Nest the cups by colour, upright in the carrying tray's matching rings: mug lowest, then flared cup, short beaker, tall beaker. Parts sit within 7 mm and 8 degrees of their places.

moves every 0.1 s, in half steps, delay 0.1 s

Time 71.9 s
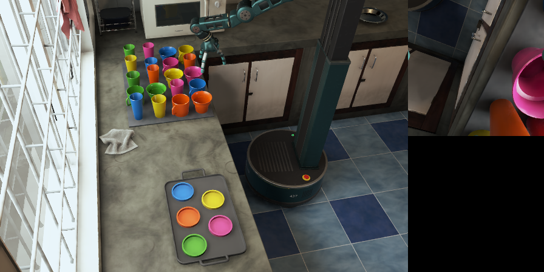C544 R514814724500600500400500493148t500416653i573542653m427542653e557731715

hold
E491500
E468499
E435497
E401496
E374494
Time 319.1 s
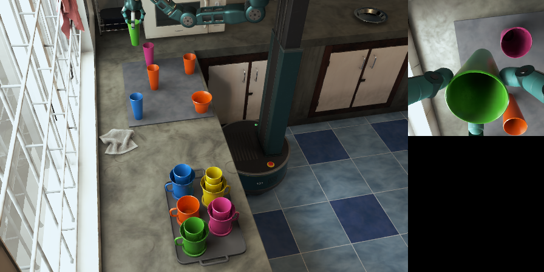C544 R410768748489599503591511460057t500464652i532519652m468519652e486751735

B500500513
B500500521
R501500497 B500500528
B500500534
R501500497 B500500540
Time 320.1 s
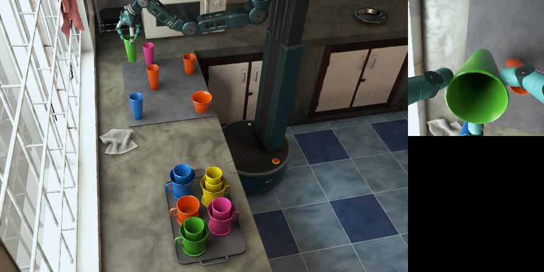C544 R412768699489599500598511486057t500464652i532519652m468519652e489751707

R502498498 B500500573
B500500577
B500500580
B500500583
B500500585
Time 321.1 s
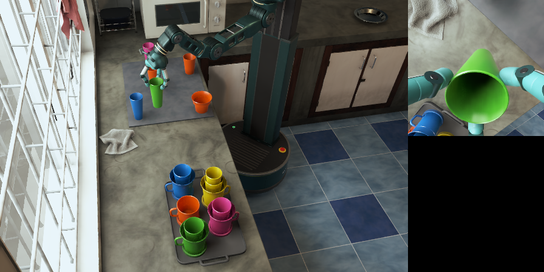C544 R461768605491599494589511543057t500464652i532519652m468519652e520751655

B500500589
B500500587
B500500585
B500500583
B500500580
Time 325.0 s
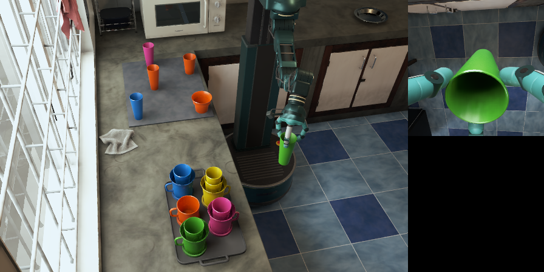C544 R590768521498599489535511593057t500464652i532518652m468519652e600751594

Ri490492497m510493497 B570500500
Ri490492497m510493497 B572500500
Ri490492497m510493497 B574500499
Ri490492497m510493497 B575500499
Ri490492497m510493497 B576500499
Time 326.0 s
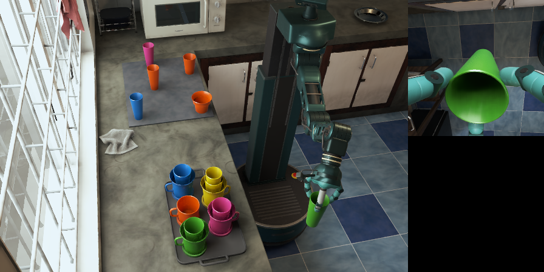C544 R606768447498599489535511593057t500464652i532518652m468519652e616751521

Ri490492497m510493497 B561500499
Rt500508498i490492497m510493497 B556500500
Ri490492497m510493497 B550500500
Ri490492497m510493497 B544500500
Ri490492497m510493497 B537500500
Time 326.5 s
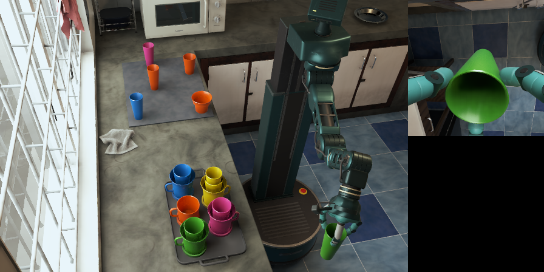C544 R612768418498599489536511593057t500464652i532518652m468519652e621751493

Ri490492497m510493497 B529500500
Ri490492497m510493497 B521500500
Ri490492497m510493497 B514500500
Ri490492497m510492497 B507500499
Ri490492497m510492497 B502500494
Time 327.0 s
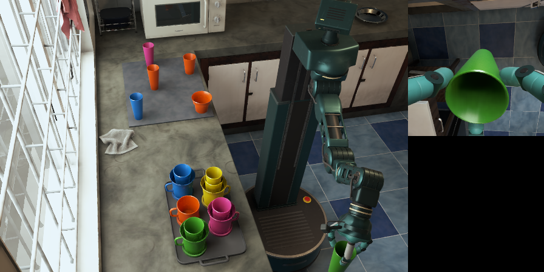C544 R614768407498599489536511593057t500464652i532518652m468519652e623751483

Ri490492497m510492497 B499500484
Ri490492497m510492497 B499500470
R496500500i490492497m510492497 B500500457
Ri490492497m510492497 B500500446
R496500500i490492497m510492497 B500500437
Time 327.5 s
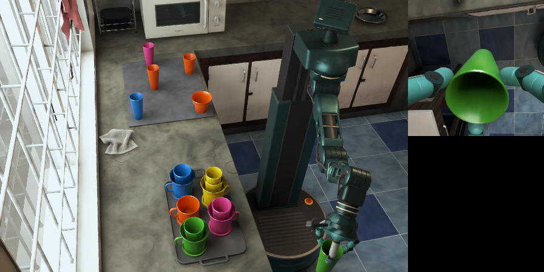C544 R601768408497599489542511590057t500464652i532518652m468519652e616751484

R496500502i490492497m510492497 B500500429
Ri490492497m510492497 B501500423
Ri490492497m510492497 B500500420
Ri490492497m510492497 B500500419
Ri490491497m510492497 B500500420
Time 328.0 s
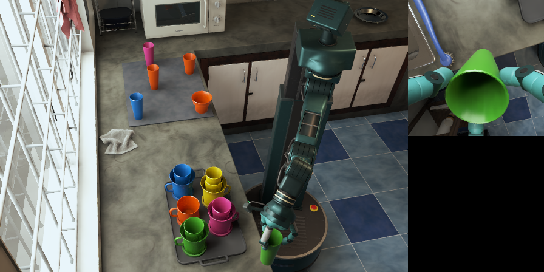C544 R551768421494599491566511574057t500464652i532518652m468519652e584751491

Ri491491497m510492497 B500500423
Ri491491497m510492497 B500500428
Ri491491497m510492497 B500500436
Ri491491497m510492497 B500500445
Ri491491497m510492497 B500500457
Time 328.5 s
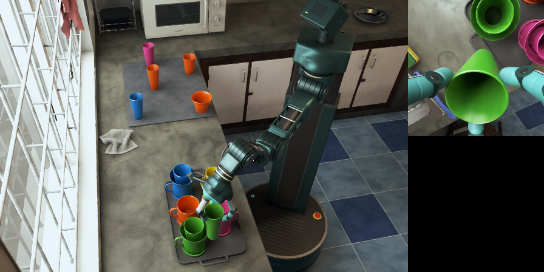C544 R510768445492599492583511555057t500464652i532518652m468519652e561751503

R504498498i491491497m510492497 B500500469
Ri491491497m510492497 B500500482
R504500497i491491497m510492497
R504500497i491491497m510492497
Ri491491497m509492497
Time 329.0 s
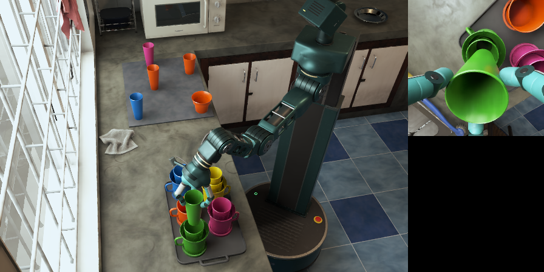C544 R500768454491599493587511548057t500464652i532518652m468519652e556751507

Ri491491497m509492497
Ri491491497m509492497
Ri491491497m509492497
Ri491491497m509492497
Ri491491497m509492497
Ri491491497m509492497
Ri491491497m509492497
Ri491491497m509492497
R500512500i491491497m509492497
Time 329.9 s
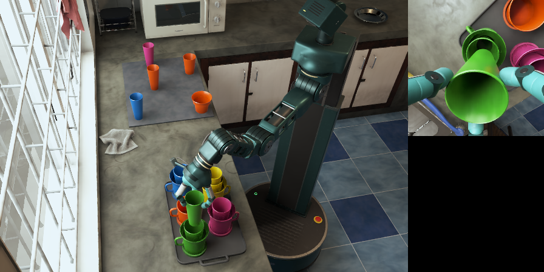C544 R500768454491599493587511548057t500464652i532518652m468519652e556751507

R497530501i491491497m509492497
R497562501i491491497m509492497
R498588499i491491497m509492497
R500600500i491491497m509492497
R500592500i491491497m509492497
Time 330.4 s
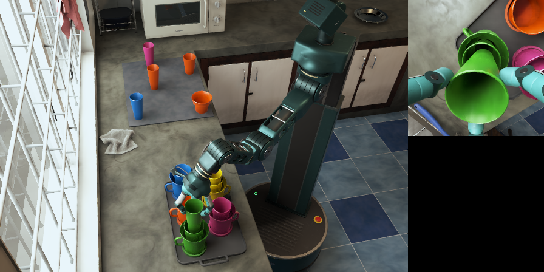C544 R500782454491599493587511548057t500464652i532518652m468519652e557759508

R502576501499500502500i491491497m509492497
R502562501i491491497m509492497
R502542501i491491497m509492497
R500526500i491491497m509492497
R500512500i491491497m509492497
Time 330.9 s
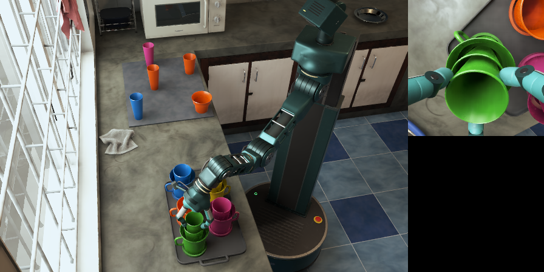C544 R500799454491599493587512548057t500464652i532518652m468519652e561772511

Ri491491497m509492497
Ri491491497m509492497
Ri491491497m509492497
Ri491491497m509492497
Ri491491497m509492497
Ri491491497m509492497
R501500498i491491497m509492497
Ri491491497m509492497
Ri491491497m509492497
Ri491491497m509492497
Ri491491497m509492497
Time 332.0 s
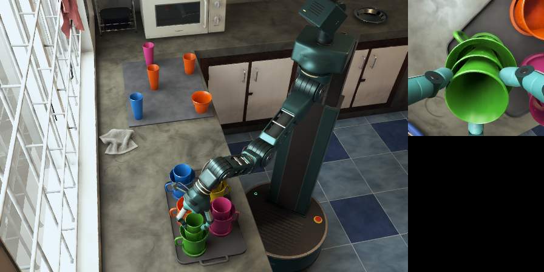C544 R500799454491599493587512548059t500463652i533519652m467519652e561772511

Rt500505498i495495498m505495498
Rt500501500i499499500m501499500
R500498500t500499500i501500500m499500500
Rt500498500i501501500m499501500
R500494500t500498500i502501500m498501500
R500484500t500497500i502501500m498501500
R500470500t500493500i505503500m495503500
R499454502
R494450511500502500500t500496500i503502500m497502500
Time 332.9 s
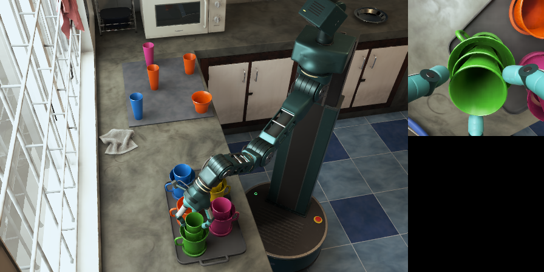C544 R500794454491599493587512548070t500456652i537522652m462522652e560769510

R485464528500506500500t500494500i506504500m494503500
R472484553503510499500t500489500i510506500m490506500
R459496585503516499500t500484500i514508500m486508500
R449498609501522498500t500482500i516509500m484509500
R448500627501526498500t500487500i513507500m488507500
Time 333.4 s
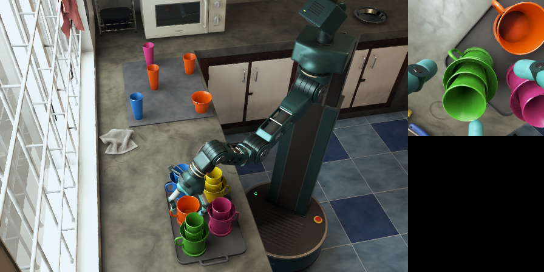C544 R492789470490599494592511538103t500440652i551530653m448530653e554771517

R451500635502526496500
R456500638502526496500t500497500
R462500639501528498500
R470500638501528498500
R475498641501528498500
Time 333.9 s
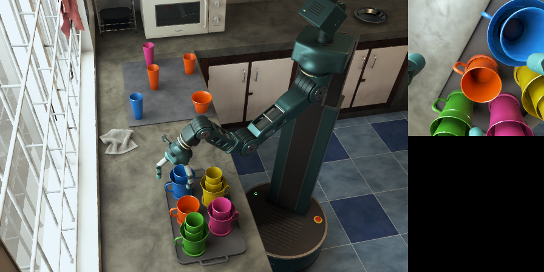C544 R481789505491600497598509515119t500432652i559534652m442534653e547778533

R479498641504528497500
R483500643504530497500
R490500642502530496500
R494500642501530498500
R498498644501530498500
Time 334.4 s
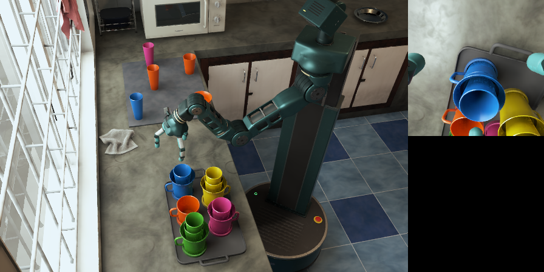C544 R478789538493600500599507492119t500432652i559534652m442534653e543781548

R502500644502530496500
R507500644500532496500
R511502642499532497500
R515506642501532498500
R520514642501532498500
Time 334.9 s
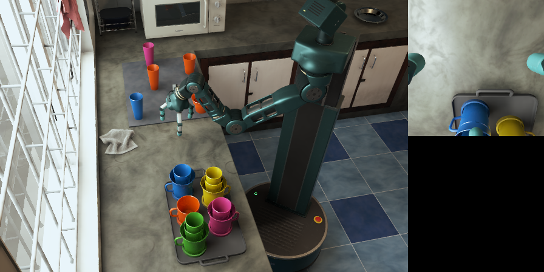C544 R480789579495600501592505462119t500432652i559534652m442534653e541783571

R525524640501532498500
R529532640499532497500
R532536640499532497500
R538538638501532498500
R543538636501532498500
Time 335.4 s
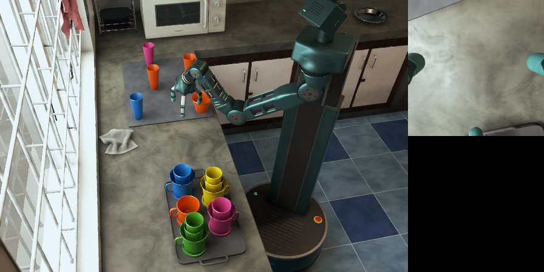C544 R488797616498600501578503437119t500432652i559534652m442534653e547787590

R548538635499532497500
R553538630499532497500
R555536622501530498500
R551530604501526498500
R544524580500520500500
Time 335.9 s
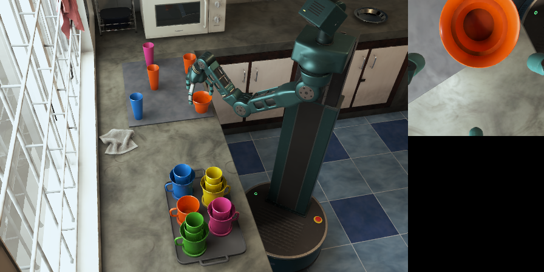C544 R501807648500600500558500419119t500432652i559534652m442534653e555789605

R531516553500514500500
R518510530501508498500
R507504513
hold
hold
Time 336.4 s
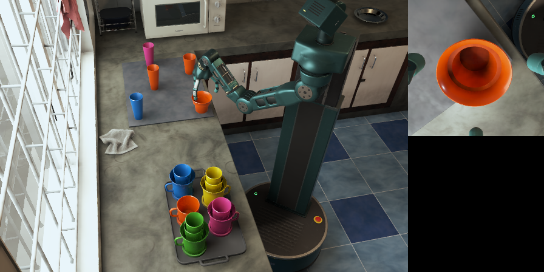C544 R505809656501600500552500415119t500432652i559534652m442534653e558790609

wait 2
R498516499499500502500
R496534498
R498548499
R498550499t500506500i498499500m502499500
R498540499t500511500i493496500m507496500
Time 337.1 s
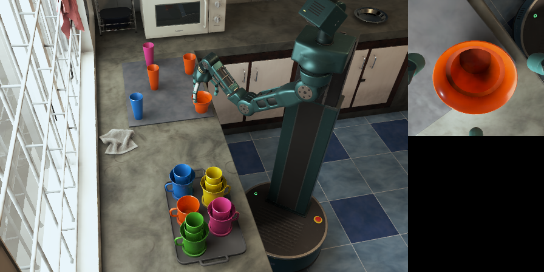C544 R505816655500600500552500415119t500432652i559534652m442534653e560793607

R500526500t500513500i490494500m510494500
R500510500i489494500m510494500
Ri489494500m510494500
Rt500502500i496497500m504498500
Rt500494500
